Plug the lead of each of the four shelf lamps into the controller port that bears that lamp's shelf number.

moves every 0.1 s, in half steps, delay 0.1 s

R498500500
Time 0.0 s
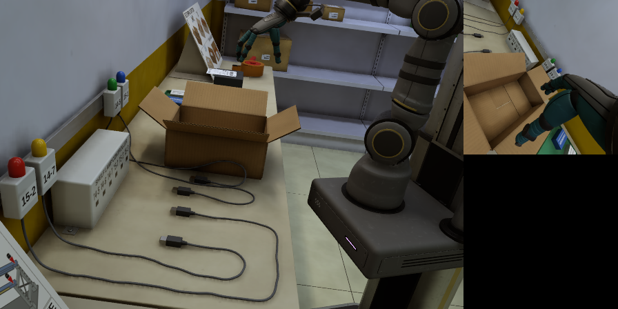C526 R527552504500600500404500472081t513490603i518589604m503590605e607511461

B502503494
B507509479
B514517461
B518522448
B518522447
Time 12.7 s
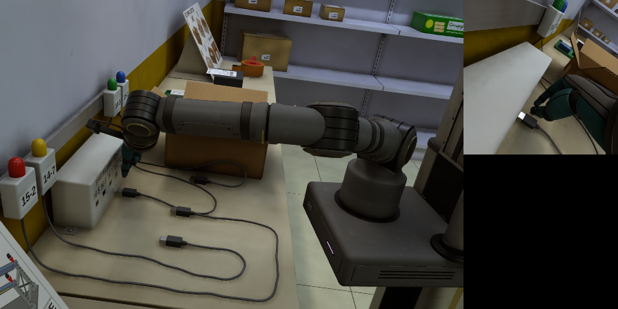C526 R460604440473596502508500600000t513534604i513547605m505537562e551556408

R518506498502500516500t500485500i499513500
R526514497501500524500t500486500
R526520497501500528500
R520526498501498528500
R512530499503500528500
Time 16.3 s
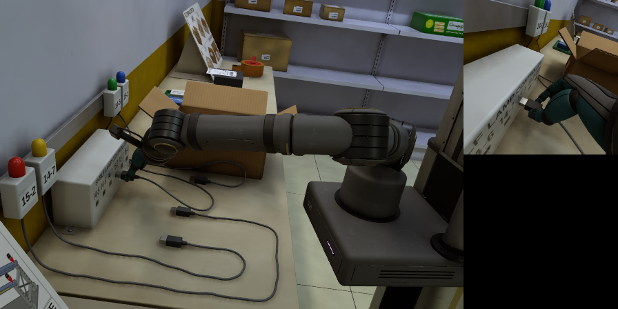C526 R462606440453588505509500600005t513527605i514552606m506537555e561555400

hold
Rt502507498i501493498m500500499
Rt502509498i501492498m500501498
Rt503510497i502490497
R496500502t503514495i502486495
R496500500t504523490i504476489
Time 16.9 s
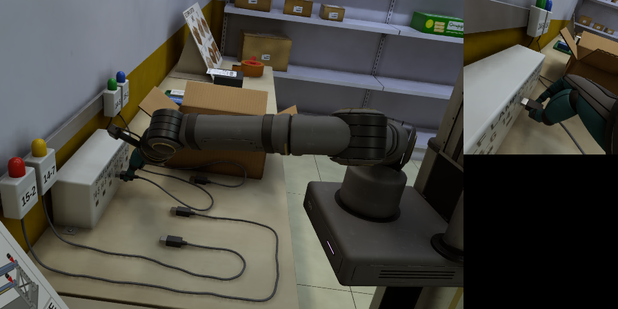C526 R461606440453588505509500600004t513528604i513552605m506538554e560555401

R494500499500502500500t505531484i507469483
R490500497500504500500i506469482
R484500498500506500500t505530484i506468481
R479502496498508502500i507468482m500500499
R477502496498508500500
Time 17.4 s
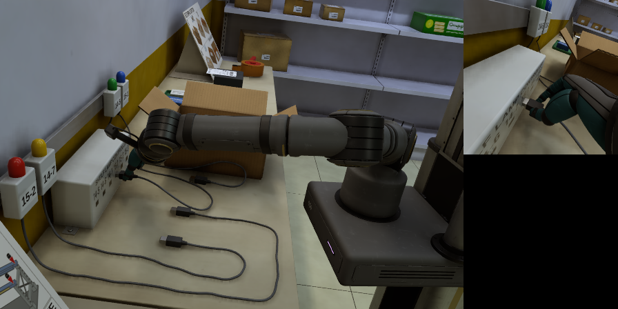C526 R460606440453588506513500599002t512530604i513551605m506538553e558557402

R475502495498508502500
R473502495500506500500
hold
hold
Rt507528485
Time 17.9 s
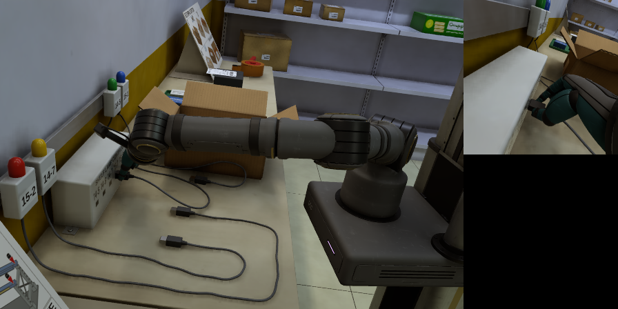C526 R458606440454588509518499598001t509532603i513553606m506538553e554559404

hold
hold
R498502500498490502500
R508502503498482502500
R511502505500482502500
hold
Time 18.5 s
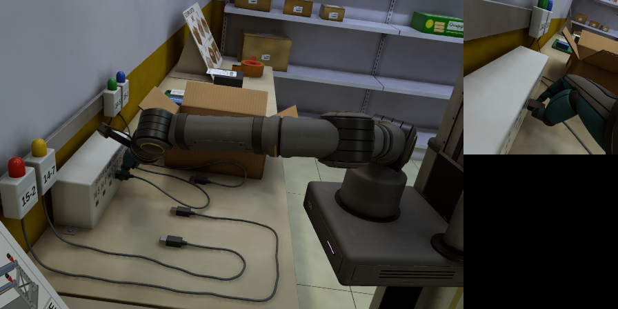C526 R458606440452588505511500599002t511531603i513552606m506538553e558557402

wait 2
R500500502t503523490i505474488
R498500502t501508497i502491497
Rt500499500i500501500
Rt500499500
Rt500499500i499501500
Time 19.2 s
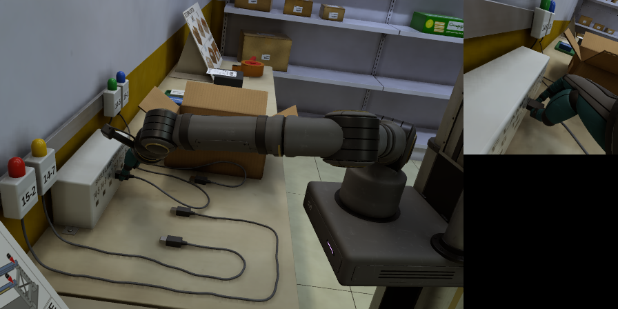C526 R458606440452588505509500600005t511528604i513554606m506538553e558557402

Rt500499500i499502500
Rt501497500i500504500
Rt500496500
R502496500i500501500
R516480496t500498500m500499504
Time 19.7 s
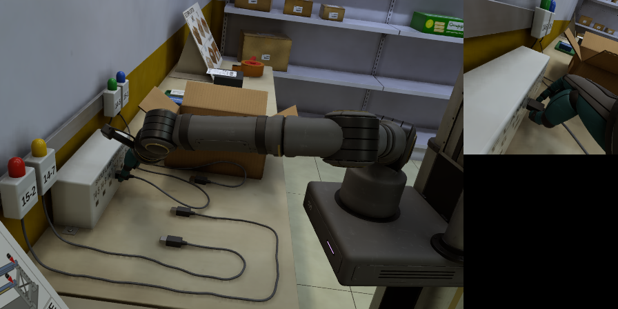C526 R458606440452588505509500600011t511524604i513558606m506538553e558557402

R535462490t501496501i500501500m500500505
R564454481t501495501i500503500m500500505
R588458473m500498504
R605472467500500500500i500501499m500499504
R611486464
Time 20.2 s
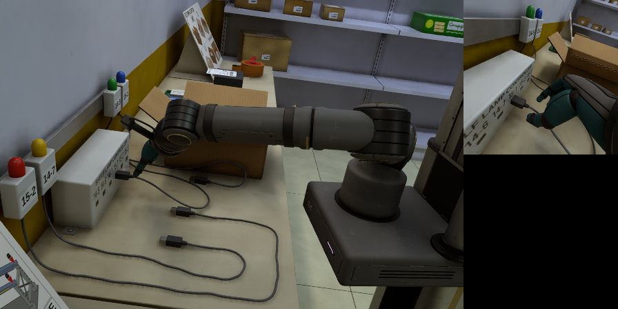C526 R475598434451587504509500600016t512519605i513560605m506536560e572550396

R613500462500500500500e612480478
R609510462m500500502e609488484
R597520466500502502500e597496490
R581530471e582506491
R560540480e557514492
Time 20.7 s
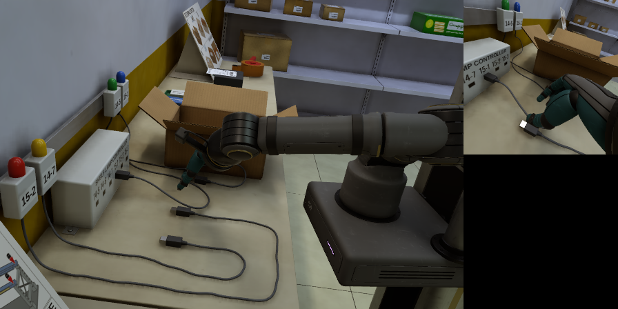C526 R494601427450587504509500600016t512519605i513560605m506536562e594548392

R541544488
R519532494
R508516499
hold
hold
